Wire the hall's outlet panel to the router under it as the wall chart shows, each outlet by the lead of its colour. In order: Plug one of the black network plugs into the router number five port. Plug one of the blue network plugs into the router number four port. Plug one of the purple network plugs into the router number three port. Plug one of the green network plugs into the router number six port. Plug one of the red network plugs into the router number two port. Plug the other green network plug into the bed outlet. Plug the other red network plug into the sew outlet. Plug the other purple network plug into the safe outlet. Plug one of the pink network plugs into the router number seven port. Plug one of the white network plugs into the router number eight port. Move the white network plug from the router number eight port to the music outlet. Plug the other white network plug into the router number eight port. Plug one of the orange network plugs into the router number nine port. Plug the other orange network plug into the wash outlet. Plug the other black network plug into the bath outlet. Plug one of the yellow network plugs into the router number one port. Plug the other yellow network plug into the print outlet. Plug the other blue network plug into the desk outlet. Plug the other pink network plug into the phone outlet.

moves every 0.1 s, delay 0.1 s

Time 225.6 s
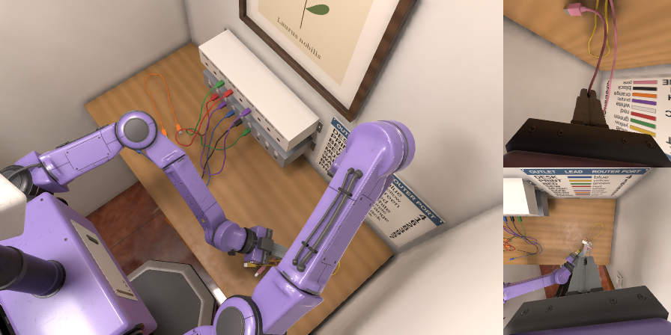C566 R547670311502600503576500435003e498652250 L528760298585550484519500598004e432691360

hold
hold
hold
hold
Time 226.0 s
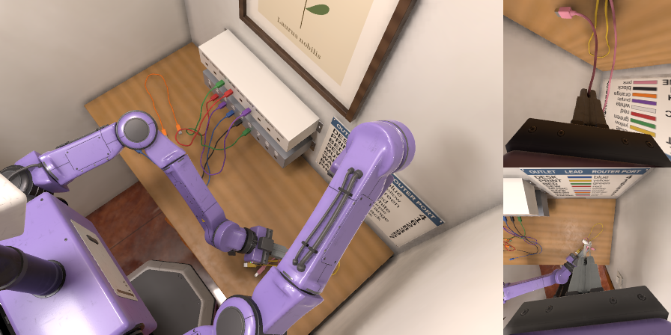C566 R547670311502600503576500435003e498652250 L528760298585550484519500598004e432691360

hold
hold
hold
hold
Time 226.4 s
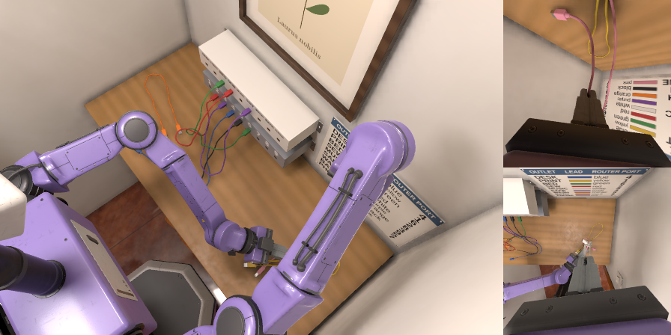C566 R547670311502600503576500435003e498652250 L528760298585550484519500598004e432691360

L497500498
L494501495
L488502491
L483502489
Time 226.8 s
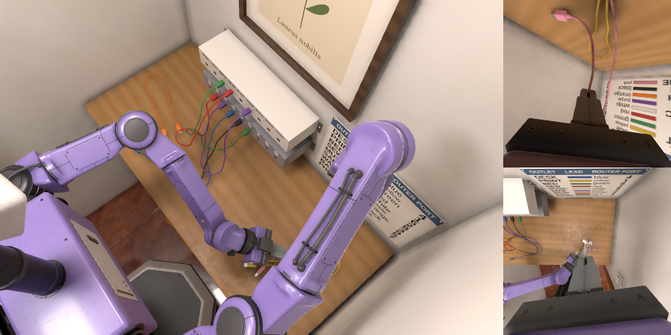C566 R547670311502600503576500435003e498652250 L528760297585550483519500598004e432691360

L480500487
L480496486500501500500
L483487487500502500500
L487477489500503500500
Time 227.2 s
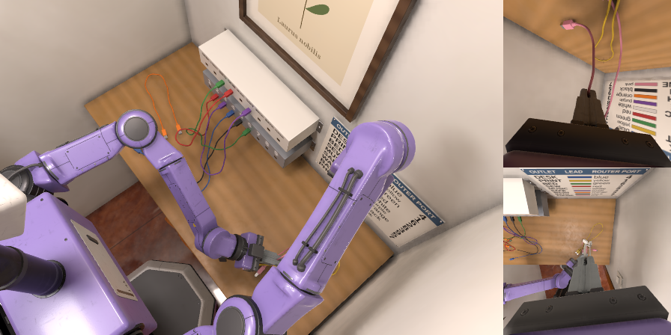C566 R547670311502600503576500435003e498652250 L521760293585550483519500598004e431692361

L490467491500505500500
L491461492500506500500
L492457493500506500500e490462501
L493456493500506500500
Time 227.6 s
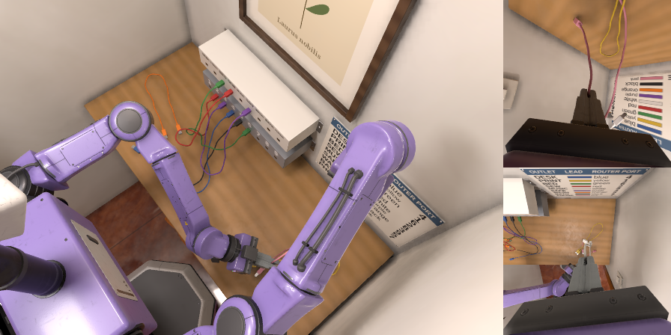C566 R547670311502600503576500435003e498652250 L517750290584550479524500597004e429684363

L492459496500506500500
L491464501500507500500
L489473512500508500500
L488483523500509500500
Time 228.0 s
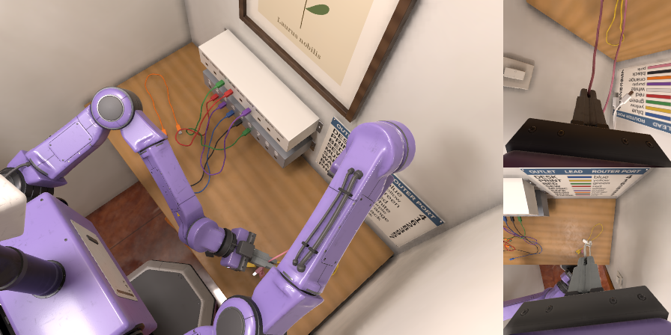C566 R547670311502600503576500435003e498652250 L514736288582550473532500595004e424671364

L485491532500510500500
L485495537500510500500
L484498540500511500500
L485499539500511500500e466498525
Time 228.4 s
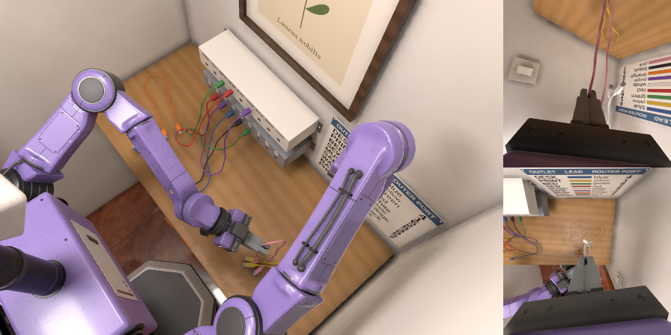C566 R547670311502600503576500435003e498652250 L509731298578550464542500591004e414667373

L489500538500511500500e471498519
L496501536500510500500e480493509
L506503534500510500500e493488498
L514505531500510501500
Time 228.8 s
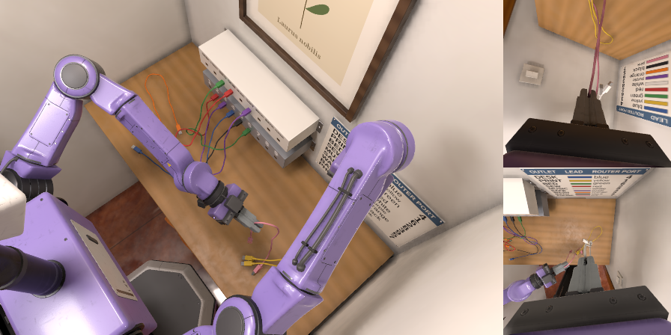C566 R546670311503600503576500435003e498652250 L505731311573550453554500584004e404666380

R501500499 L521506528500509500500
L523507527500509500500e520490479
L523507527500509500500e524493477
L523506528500509500500e526497476
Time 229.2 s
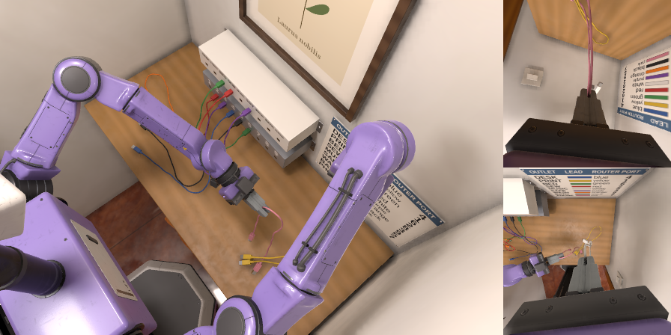C566 R547670311503600503576500435003e498652250 L512733322567550445564500577004e407662375

L523506528500509500500e527504478
L523507527500509500500e528511479
L521508526500508500500e528516481
L518507523500507500500e526519485
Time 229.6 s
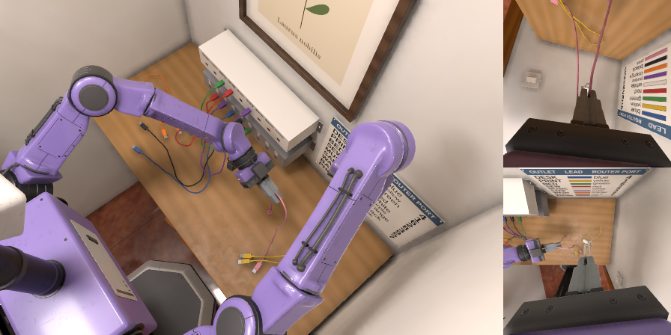C566 R547670311503600503576500435003e498652250 L519735331561550439571500570004e417662367

L512505515500505499500e516515491
hold
hold
L499500500
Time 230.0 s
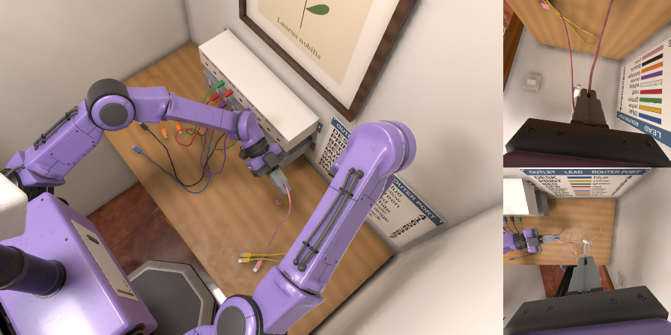C566 R547670311502600503576500435003e498652251 L525738338555550434577500564004e423667362

hold
hold
hold
hold
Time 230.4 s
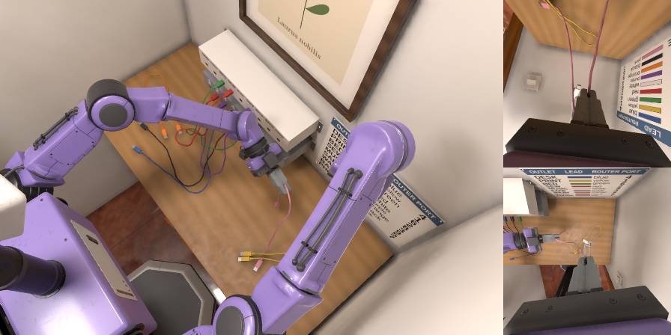C566 R547670311503600503576500435003e498652251 L525738338556550434577499564004e423667362

hold
L499505502500501500500e504502497
L498511504e506505496
L495517504
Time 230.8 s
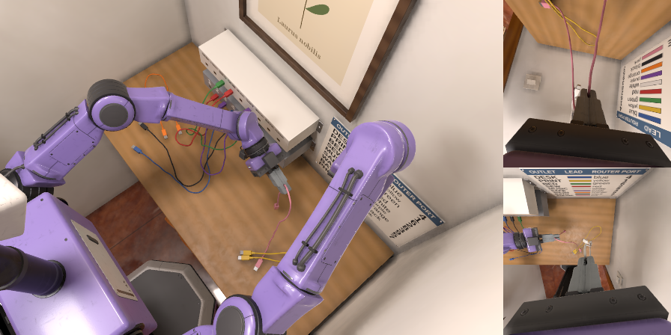C566 R547670311502600503576500435003e498652251 L525738338556550434577499564004e424668362

L493519504500501500500
L489520502
L487520502
L482521501501500501500
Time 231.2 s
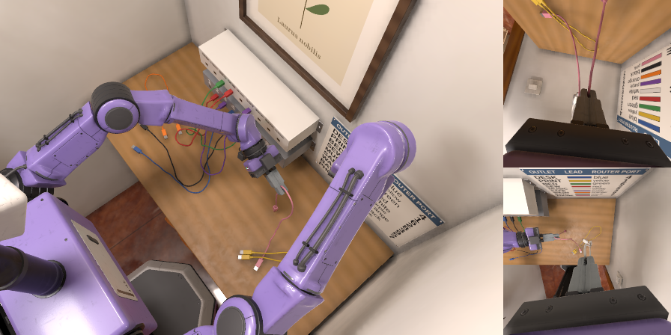C566 R547670311502600503576500435003e498652251 L523745339554550433578500563004e425670363

L478522502
L473523502502500502500
L471524503502500502500
L469524503502500502500
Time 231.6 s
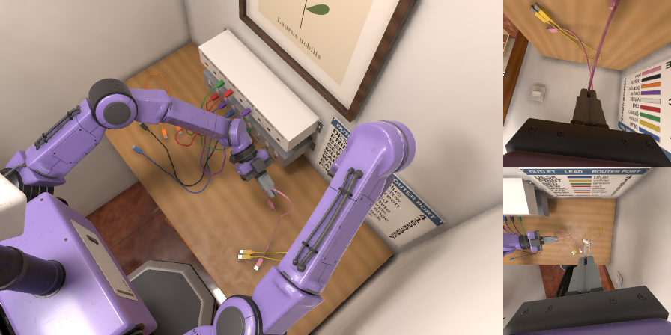C566 R547670311502600503576500435003e498652251 L516752340554551433578500563004e422671366

L469525503502500502500e487501515
L469524503502500502500e487502515
L469524503503500503500e488503514
L469524503e489503512
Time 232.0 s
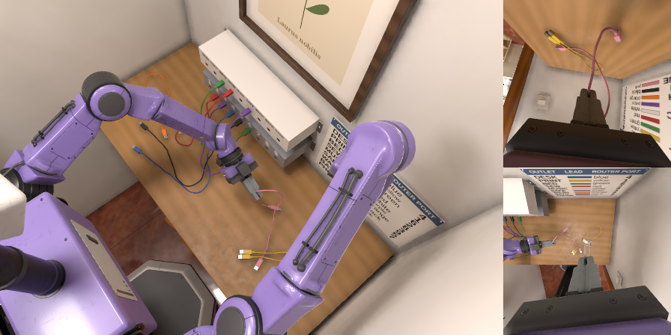C566 R547670311502600503576500435003e498652250 L505761341553554435577500563004e418671371

L469525503503500502500e489504512
L469525503503501502500e490505511
L471525503503501503500e491508511
L473525503503500503500e493508509
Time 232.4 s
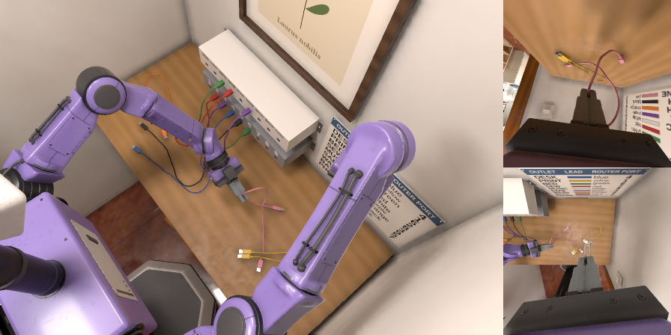C566 R547670311502600503576500435003e498652250 L494770343552558437578499563004e414672376

L475526502503500503500e495508507
L477526502504500504500e497509506
L478527502505500504500e498509505
L478527503505500504500
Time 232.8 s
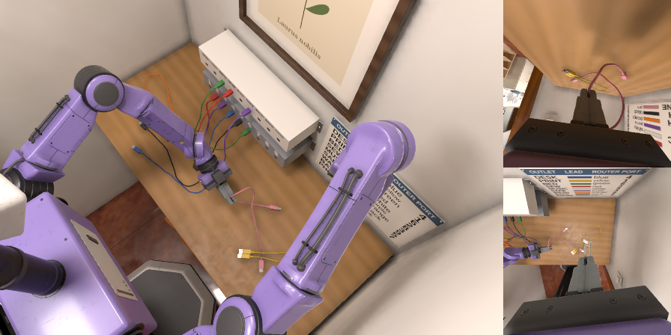C566 R547670311502600503576500435003e498652251 L485779344549562439578500563004e412675379

L478527503505500504500
L479526503504500504500
L480525502504500504500
L485519501503500503500
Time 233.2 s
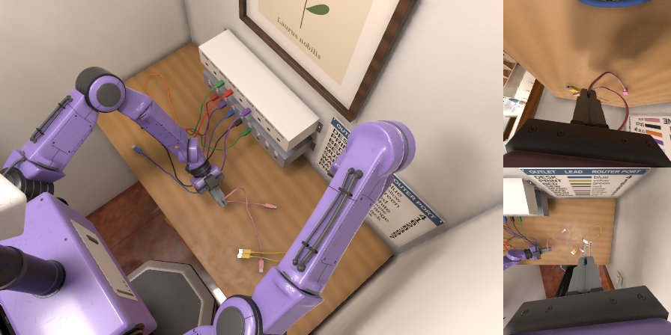C566 R547670311502600503576500435003e498652250 L477789345546568443578500563004e411678380

L489513501
L494507501502500501500
hold
hold
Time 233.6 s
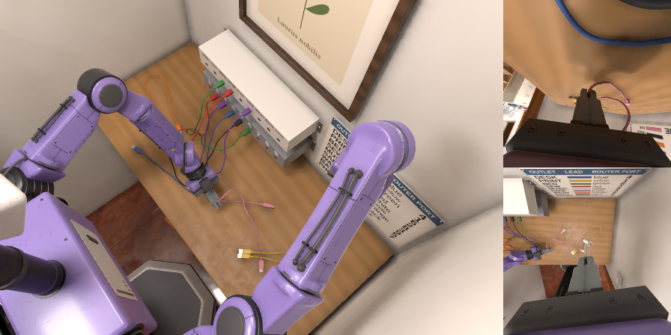C566 R547670311502600503576500435003e498652250 L473794345545571445578500563004e411681381

hold
L500500500500500500510
L500501500
L500503500
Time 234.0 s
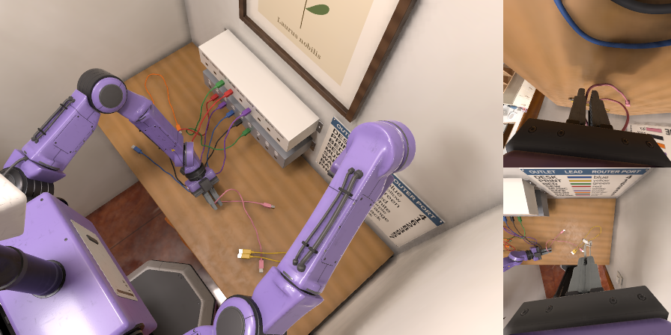C566 R547670311502600503576500435003e498652250 L473795346544571446578500563014e411681381

L499504501501500501506
L496504504502499502500
L492502508504498503500
L487500513505497504500
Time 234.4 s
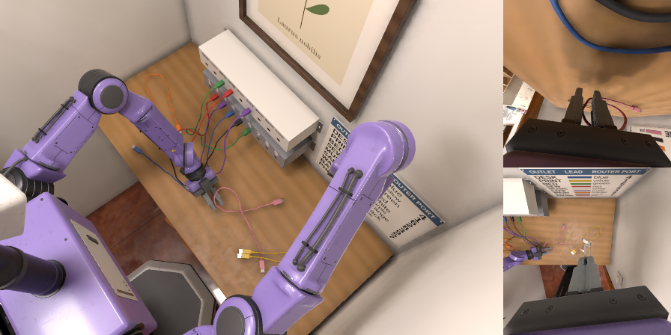C566 R547670311502600503576500435003e498652250 L472796346544573447577500563020e411681381

L484498517506496505504e493484500
L483493517506494506500e493480498
L485487516506493507504e492475496
L490476511506490507500e492466491
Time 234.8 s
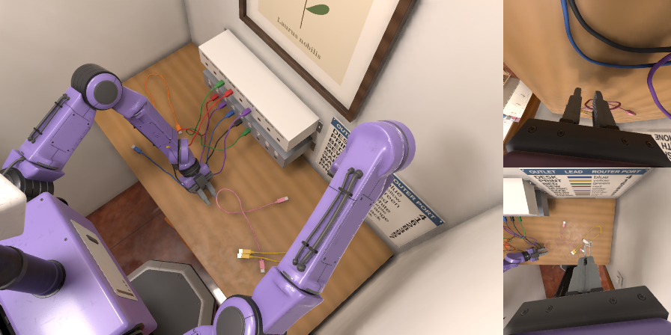C566 R547670311502600503576500435003e498652250 L467795352542579455574500568028e409676381

L495467507506488506505e492459485
L499459503505486506500e494453477
L501458501504486505500e496454471
L501466500503488504500
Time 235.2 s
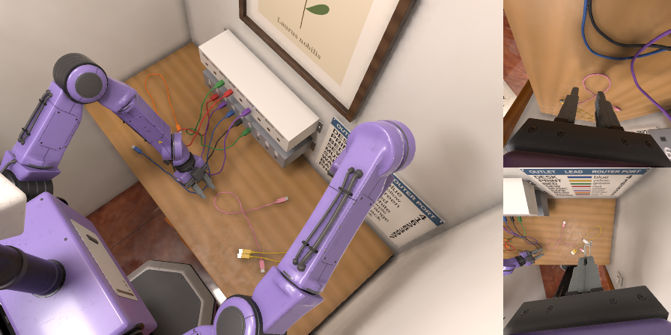C566 R547670311502600503576500435003e498652250 L465783355542584466563500578033e406663377

L501477500502492503500
L500488500501496502500
L500494500
L500498500
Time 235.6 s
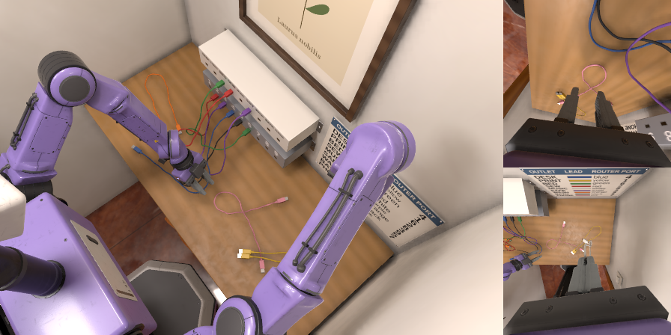C566 R547670311502600503576500435003e498652251 L465775355542587473555500584033e406652368

L500499500500500500500
hold
hold
L501501494500497500500
L501503487500494500500
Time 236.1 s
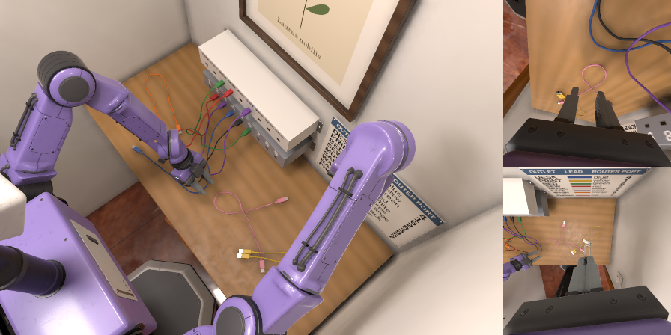C566 R547670311503600503576500435003e498652251 L465774355542587473555500584033e406651367

L500506474500489500500
L499507466500485501500e456553562
L503506465500480501500e465565555
L512505470501478499500e490558532
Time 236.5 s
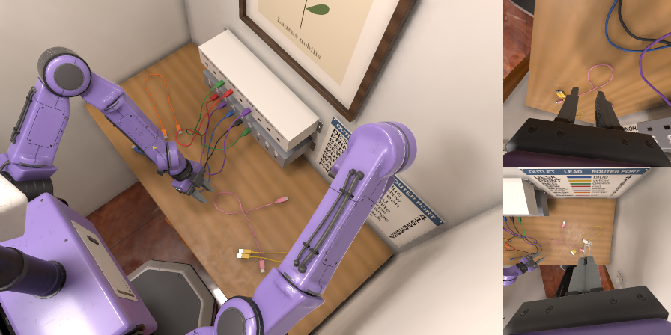C566 R547670311502600503576500435003e498652250 L465777346544587477545501589033e397661380

L527506478501477498500
L540507485501477499500
L550507494500478499500
L554507501500479499500
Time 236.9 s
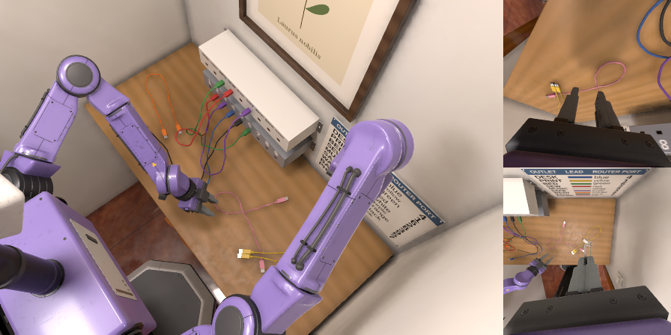C566 R546670311503600503576500435003e498652250 L471778339548587489522500597033e399677387

L556507510500481499500
L558506516500484500500
L560505521500486500500
L562504524500487499500e531514476
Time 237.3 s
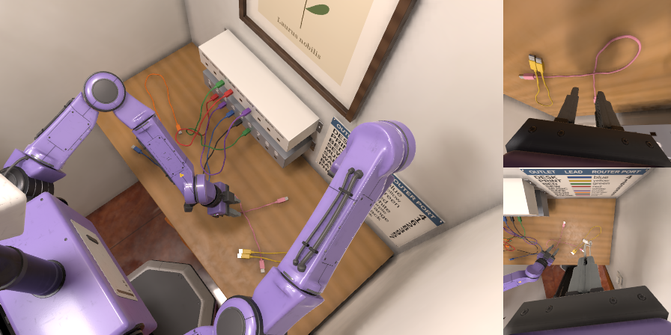C566 R547670311503600503576500435003e498652250 L492781340549587503495500600033e413682380

L562504525501487499500e529520476
L561505525501488499500e529526474
L552510522501490500500e526529474
L542514517500492499500
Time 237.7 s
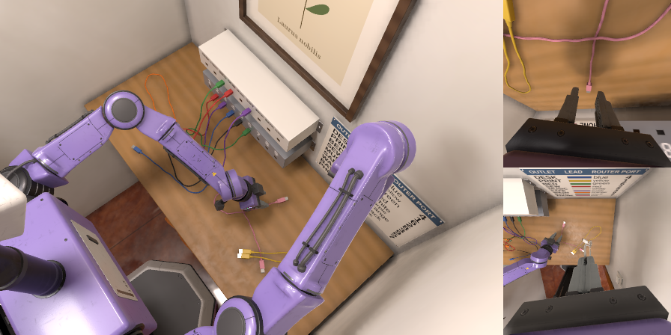C566 R547670311503600503576500435003e498652250 L514783348548587511478500598033e424689371

L526516510500495499500
L514514505
L506509502
L503505501501500499500
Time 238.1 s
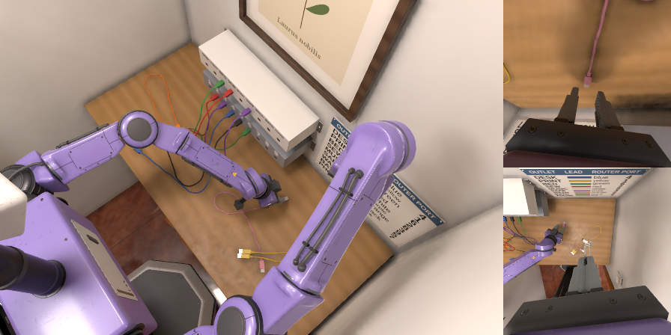C566 R547670311502600503576500435003e498652250 L525789353547587514470501596033e429698364

hold
L500500500
hold
hold
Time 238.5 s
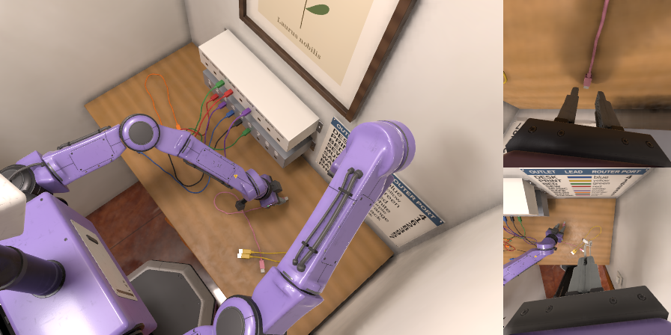C566 R547670311503600503576500435003e498652250 L526790353547587515470500595033e430699363

hold
L501504500
L503509500500500499500
L504517500501499498500
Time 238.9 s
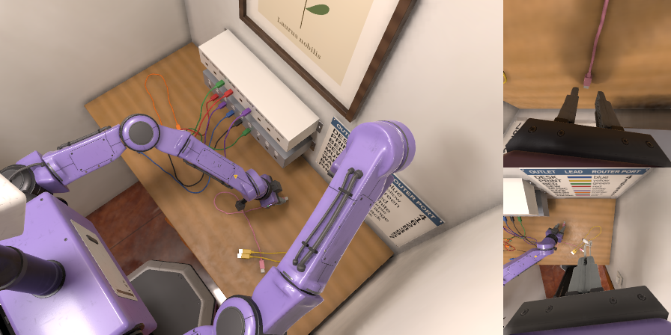C566 R547670311503600503576500435003e498652250 L526791353547587515470500596033e430699363

L505521500
L504523499
L503520501
L501515500500500499500
